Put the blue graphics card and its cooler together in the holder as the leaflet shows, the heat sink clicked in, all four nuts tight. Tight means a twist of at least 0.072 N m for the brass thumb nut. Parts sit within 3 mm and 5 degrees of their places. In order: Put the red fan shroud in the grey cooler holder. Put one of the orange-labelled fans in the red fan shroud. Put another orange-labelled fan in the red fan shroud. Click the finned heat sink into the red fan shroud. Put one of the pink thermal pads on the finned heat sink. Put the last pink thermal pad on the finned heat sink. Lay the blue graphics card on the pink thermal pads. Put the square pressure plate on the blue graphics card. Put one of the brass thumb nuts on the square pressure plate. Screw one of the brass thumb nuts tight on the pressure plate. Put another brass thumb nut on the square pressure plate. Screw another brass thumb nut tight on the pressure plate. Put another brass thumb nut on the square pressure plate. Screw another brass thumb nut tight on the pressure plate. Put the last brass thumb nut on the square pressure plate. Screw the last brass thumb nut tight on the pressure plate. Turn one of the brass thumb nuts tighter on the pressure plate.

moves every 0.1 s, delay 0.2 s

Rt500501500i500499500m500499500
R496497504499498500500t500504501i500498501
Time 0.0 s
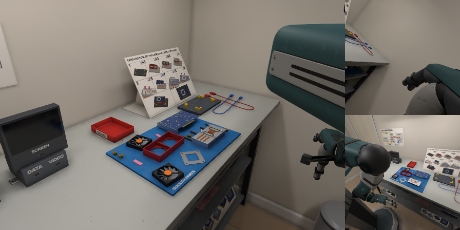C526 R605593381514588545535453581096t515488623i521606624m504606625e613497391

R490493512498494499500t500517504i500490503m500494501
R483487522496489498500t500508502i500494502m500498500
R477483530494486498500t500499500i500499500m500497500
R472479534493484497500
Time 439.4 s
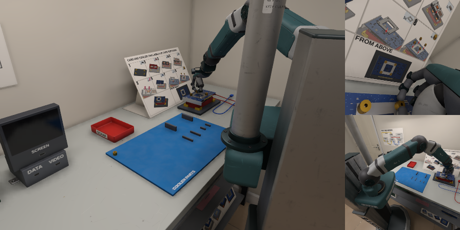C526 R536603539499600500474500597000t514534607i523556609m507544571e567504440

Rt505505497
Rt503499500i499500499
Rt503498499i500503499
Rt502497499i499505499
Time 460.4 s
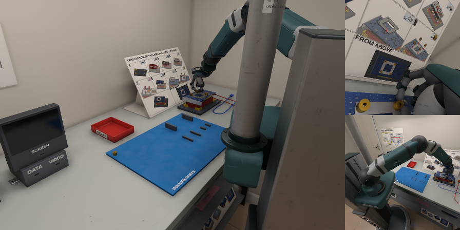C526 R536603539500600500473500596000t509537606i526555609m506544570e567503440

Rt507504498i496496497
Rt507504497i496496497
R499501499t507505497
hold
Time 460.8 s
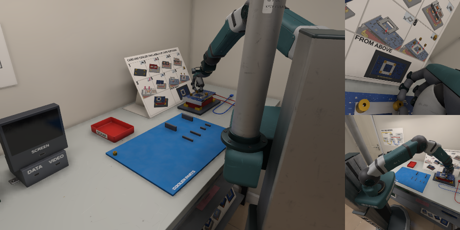C526 R536603539500600500473500596000t512535607i523556609m506544570e567503440

Rt506505497
Rt504499499i499501500
Rt505498499i499504500
Rt503497500i499505500
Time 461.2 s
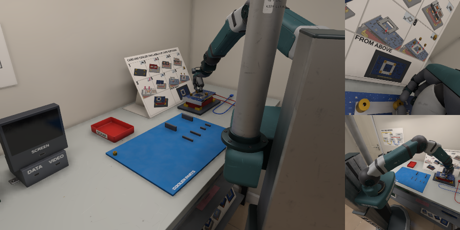C526 R536603539500600500473500596001t515534607i519557609m506544570e567503440

Rt498498500i502503500
Rt493500500i506500500
R502499501t490502500i509497500
Rt491502500i508496499
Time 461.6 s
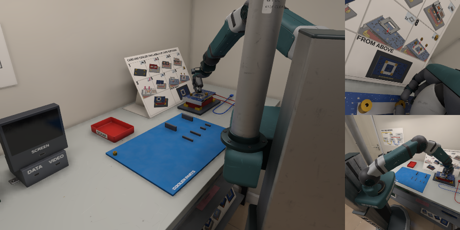C526 R536604539500600500473500596006t518532606i519562609m506544570e567504440

Rt496503500i504495499
Rt501505499i498494498
Rt504508498i495493498
Rt505506499i496494498
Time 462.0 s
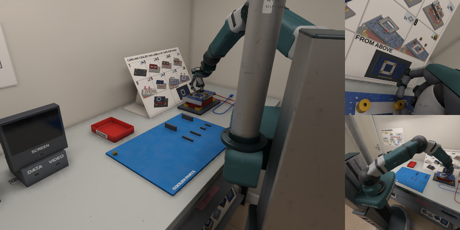C526 R536603539500600500473500596002t508534606i528558608m506544570e567504441

Rt505504499
Ri497496498
Rt506504498
Rt507504497i496496497
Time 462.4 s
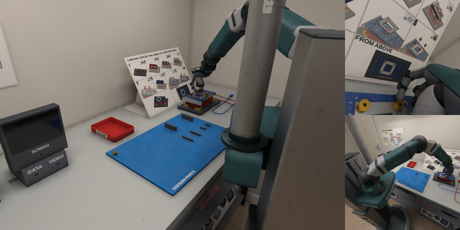C526 R536603539500600500473500596000t509537606i526555608m506544570e567503440

Rt508504497i496496497
Rt508504497i496496497
Rt507505497
R499501499t507505497
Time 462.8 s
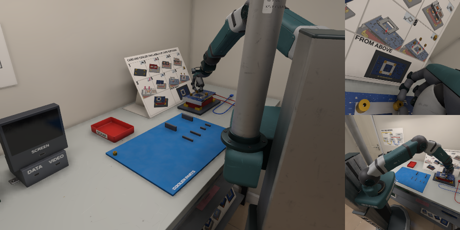C526 R536603539500600500473500596000t512535606i522556609m506544570e567503441

Rt505499500i499500500
Rt505498500i499503500
Rt504497500i499505500
Rt500498500i501504500
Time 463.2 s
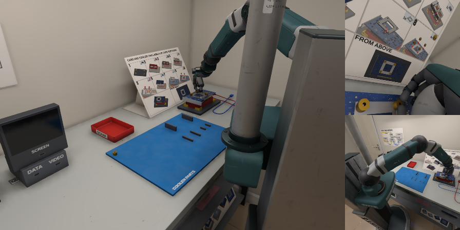C526 R536603539500600500473500596002t516534606i519557608m506544570e567503440

Rt495499500i505502500
Rt490501500i508498500
R501500501t490502500i509496500
R501500501t493503500i505495500
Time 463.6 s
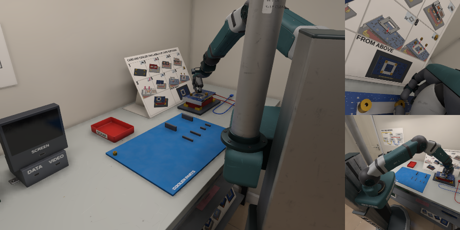C526 R536604539500600500473500596006t517532606i520562609m506544570e567504440

Rt499505499i500494499
Rt503507499i496493498
Rt505507498i495493497
Rt505504499i497495498
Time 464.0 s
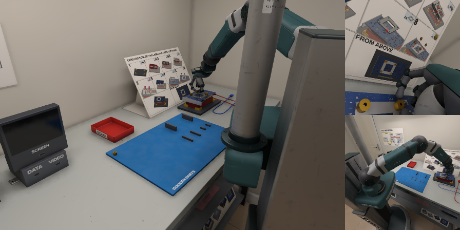C526 R536604539500600500473500596001t508535606i528557608m506544570e567504441

hold
Rt506503498i497496497
Rt507503498i496496497
Rt508503498i496496497
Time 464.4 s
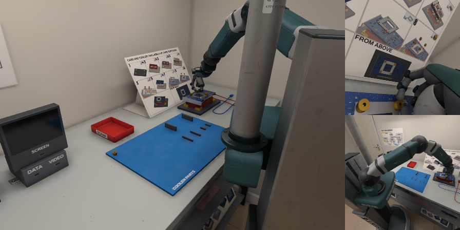C526 R536603539500600500473500596000t510537606i526555609m506544570e567504441

R499500499i496496498
Rt509504497
R498500498i498496498
hold
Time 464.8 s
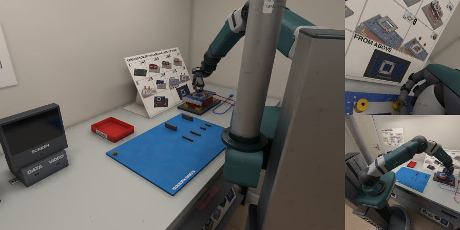C526 R537603540500600500473500596000t511536607i520556608m506544570e567504441

Rt507502498i500498498
R497500498t507499499i499503500
Rt507496499i499506500
Rt507496500
hold
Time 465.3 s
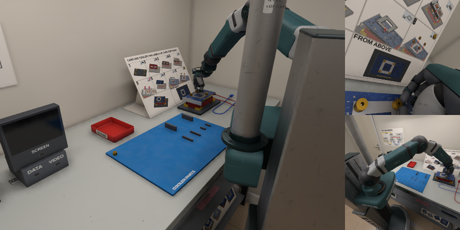C526 R537603540500600500474500596000t512535606i519556608m506544570e567504441

R502500501
R503500501t499500500
Rt499500500
Ri500501500m500500502
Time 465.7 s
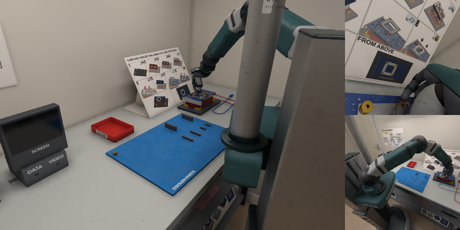C526 R536603539500600500473500596006t519531606i518561608m506544570e567504440

Rt499499501i500502500
Rm500500502
Rt500505501i501495500m500500503
Rt500505500
hold
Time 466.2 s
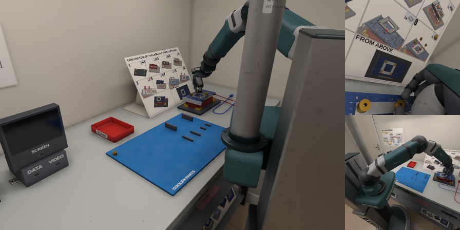C526 R536603539500600500473500596008t518531606i518563608m506544571e567504441

Rt500498500i500495500m500500501
Rt500499499i500499499
R500500500t500502498i500497498m500500499
Rt500504498m500500497
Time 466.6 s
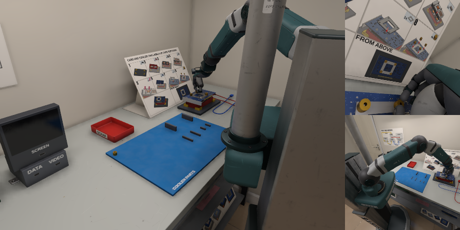C526 R536603539500600500473500596003t517533607i519558609m506544574e567504441

Rt500502499i500499499
Ri500498499m500500497
Rm500500497
Rm500500497
hold
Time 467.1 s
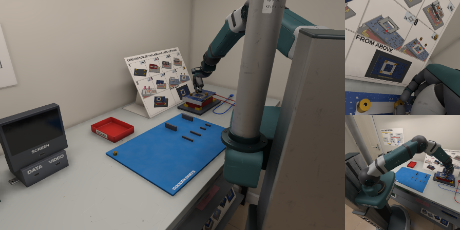C526 R536603539500600500473500596002t517533606i518558608m506544571e567504440

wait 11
Rt500503499m500500501
Rt500499500i500504500m500500502
Rt500498500i501505500m500500503
Rt497498500i504504500m500500503
Rt492500500i507500500m500500503
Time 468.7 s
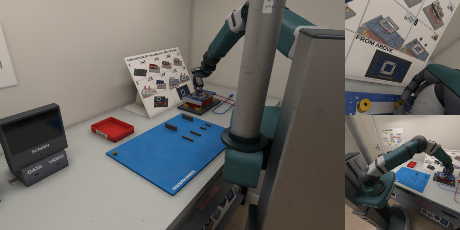C526 R536603539500600500473500596004t517533606i518559608m506544569e567504440

R501500500t490501500i509497500
Rt492502500i506496500m500501502
Rt498504500i502495500
Rt502506499i497493499m500500502
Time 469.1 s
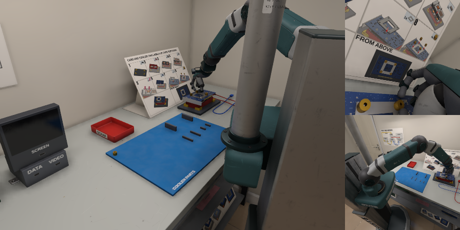C526 R536603539500600500473500596004t509533606i527560608m506544573e567504441

Rt505508498i495492497
Rt505505499i496494498m500500501
Rt505503499i497496498
hold
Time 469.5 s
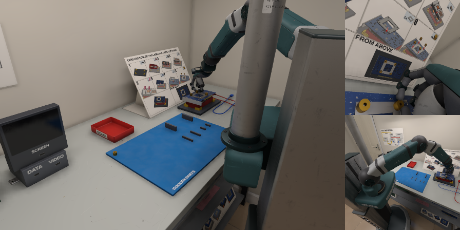C526 R536603539500600500473500596000t509537606i526555608m506544575e567504441

Rt506503498i496496497
Rt507503498
R499501499t507503498i496496497m500500501
Rt508503498
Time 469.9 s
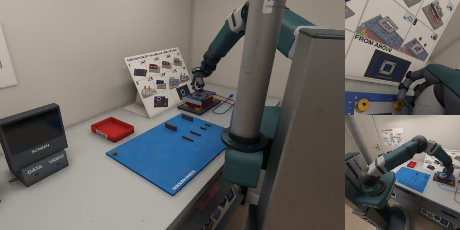C526 R537603539500600500473500596000t510537606i523556608m506544575e567504441

Rt509503498i498496498
hold
R498500498t507498500i498502500
Rt507496499i499506500
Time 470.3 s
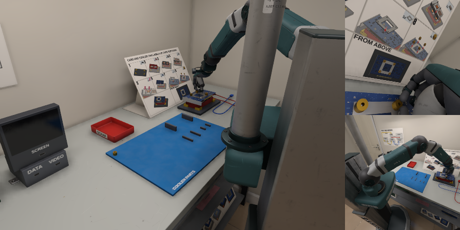C526 R537603540500600500473500596000t512536606i519556608m506544576e567504441

R497500498t507495500
Rt501497500i501504500
Rt494499500i506501500
R503500501t490502500i509498500
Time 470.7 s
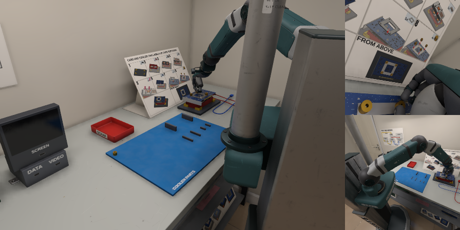C526 R535603539500600500473500596006t518532606i518561608m506544576e567504440

Rt490503500i509496500
Rt494504500i504495500
Rt500505499i499494499
Rt505507499i496493498
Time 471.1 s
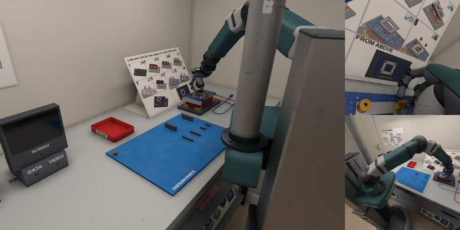C526 R536604539500600500473500596004t508533606i528559608m506544576e567504441

Rt506506499i496494498
hold
Rt505503499i497496498
Rt506503498i496496497
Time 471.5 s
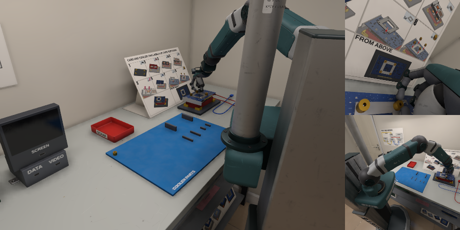C526 R536603539500600500473500596000t509537606i526555608m506544576e567504441

hold
R499501499t508503498i496497498
Ri496497498
Rt509503497
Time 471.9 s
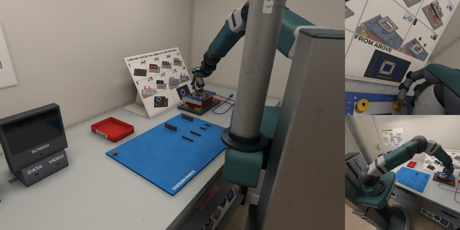C526 R537603539500600500473500596000t510536606i523555608m506544576e567504441

hold
R498501498t508503498
Rt507501499i500499500
Rt507498500i499504501
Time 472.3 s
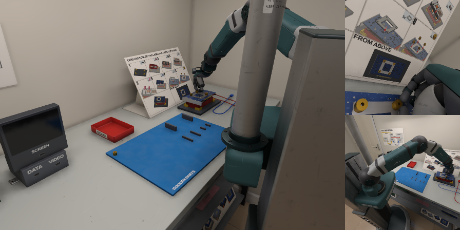C526 R537603540500600500474500596000t512536606i519556607m506544576e567504441

Rt507496500i498507501
Rt507496500i499506501
hold
R502500501t500499500
R503499501
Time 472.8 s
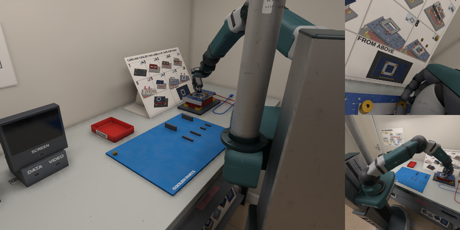C526 R535604539500600500473500596007t518532606i518562608m506544576e567504440

R501499500
Rt500499501i500501500m500499499
Rt499499501
Rt500500501i500499500
Rt499505500i500495500
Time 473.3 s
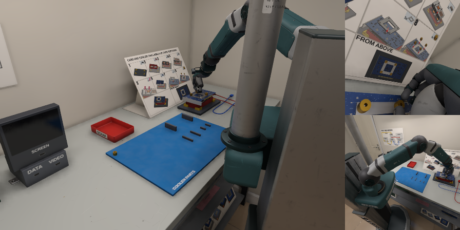C526 R536603539500600500473500596008t518531606i518563608m506544575e567504440

Rt500505500
Ri501495500
Rt500498500i501495500
Rt500499499i500499499
Rt500502498i500498498m500500498
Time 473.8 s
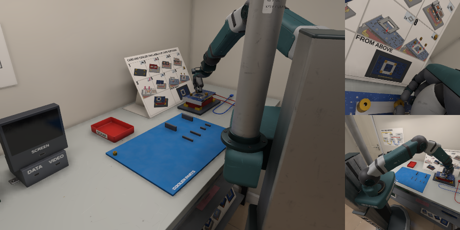C526 R536603539500600500473500596003t517533607i518559608m506543575e567503440

Rt501504498i500498498m500500497
Rt500502499i500499499m500500497
Ri500498499m500500497
Rm500500497
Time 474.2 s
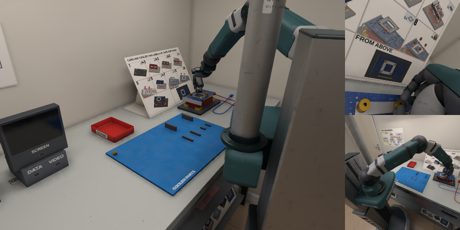C526 R536603539500600500473500596002t517533606i518557608m506543572e567504441

Rm500500497
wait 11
Rt501504498i501496498m500500501
Rt500500499i500503500m500500502
Rt500498500i500505500m500500503
Rt498498500i503504500m500500503
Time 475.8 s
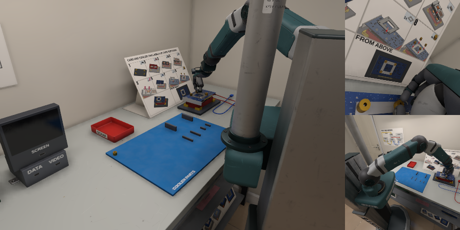C526 R536603539500600500473500596002t517534606i518558608m506543569e567504440

Rt493499500i506501500m500500503
Rt491501500i509498500
Rt491502500i507496500m500501502
Rt496503500i503495500
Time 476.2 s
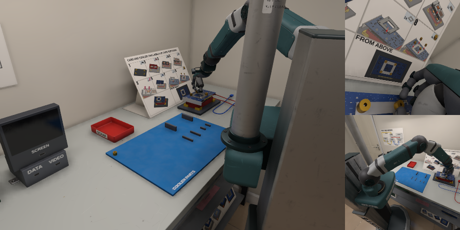C526 R536603539500600500473500596006t513532606i523561608m506543573e567504440

Rt501505500i499494499m500500502
Rt505507499i496493498m500500501
Rt506506499i496494498m500500501
hold
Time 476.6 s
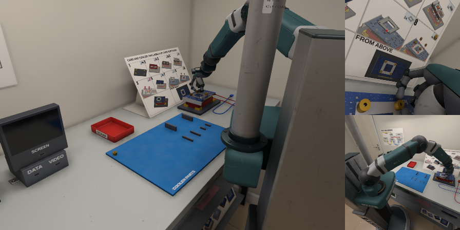C526 R536603539500600500473500596000t508536606i527555607m506544575e567504441

Ri496496498
Rt506503498m500500501
Rt507503497i496496497
Rt508503497i497496497
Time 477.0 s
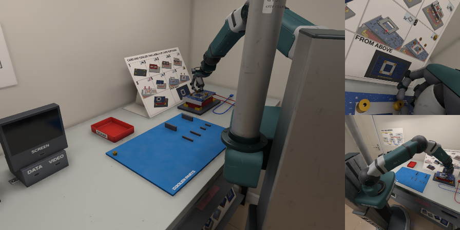C526 R536603539500600500473500596000t509537607i525555608m506544575e567503440

R499501499t508504497i497497497
Rt508504498i497497498
Rt509504497
Rt507498500i498501501
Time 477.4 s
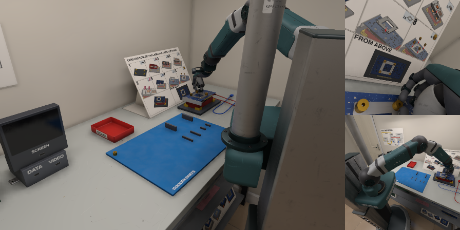C526 R537603540500600500473500596000t511535606i520556607m506544576e567504441

Rt507497500i499504501
Rt507496500i499506501
Rt503497499i501505500
Rt496499500i505502500
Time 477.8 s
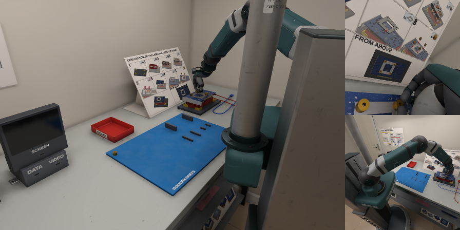C526 R536603539500600500473500596003t516533606i518558608m507544576e567504441

R503500500t491501500i508499500
Rt489502500i509496500
Rt493503500i505496500
Rt499505500i501494499
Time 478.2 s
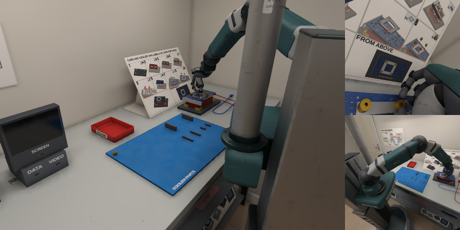C526 R536604539500600500473500596006t512532606i524561608m506544576e567504440

Rt504507499i497493498
Rt505508499i495493498
Rt504504499
R500500500t505503499
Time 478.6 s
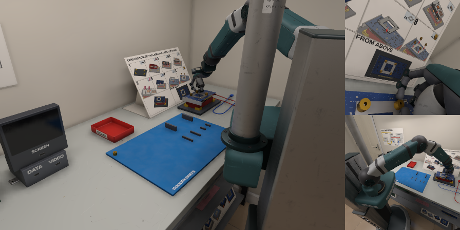C526 R536603539500600500473500596000t509537606i527555607m506544576e567503440

Ri497496497
Rt506503498i497496497
Rt507503497i496496497
R499501499t508503497
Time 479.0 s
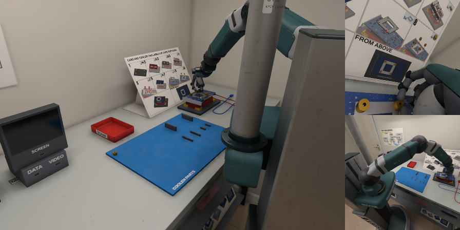C526 R536603539500600500473500596000t510537607i524556608m506544576e567503440

Ri497496497
Rt508504498i498496498
R498500498t508504498
Rt507502499i500498499
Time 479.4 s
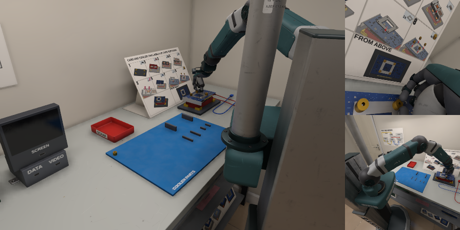C526 R537603539500600500473500596000t511535606i520556608m506544576e567504441

Rt507499499i500502499
Rt507496500i499506500
hold
hold
R502500501t500499500
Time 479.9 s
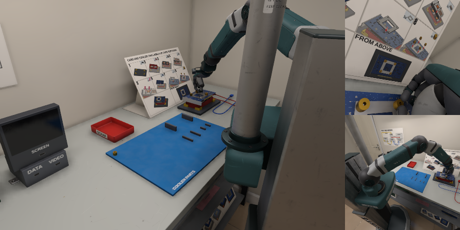C526 R536603539500600500473500596003t516534606i518559607m507544576e567504440

R502499501i501501500
Ri500501500
Rt500499500m500500499
R501500500t499499500i499501500
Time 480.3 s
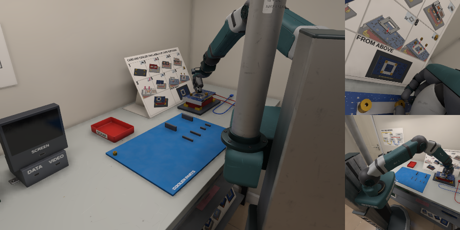C526 R536603539500600500473500596007t518531606i518562608m507544576e567504440

hold
Rt499505500i500495500
Ri501495500
hold
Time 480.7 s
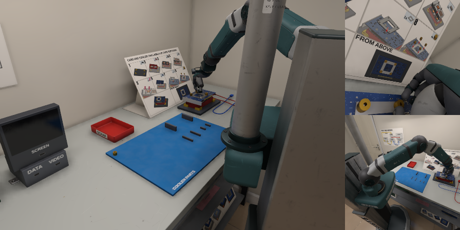C526 R536603539500600500473500596008t518531606i518563608m507544575e567504441

Rt501498500i501495500m500500499
Ri500495500
Rt501499499i500499499
R499501499t500502499i500499498m500500497
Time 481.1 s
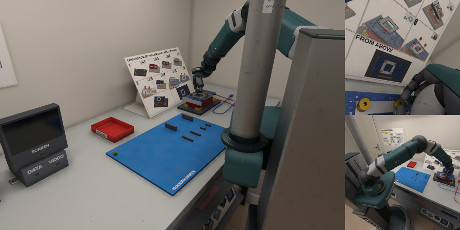C526 R536603539500600500473500596003t517533606i519558608m507544575e567503440

Rt500503499
Rt500501500i500499500m500500497
R500500500i500499499m500500497
Rt500501500i500498499m500500497
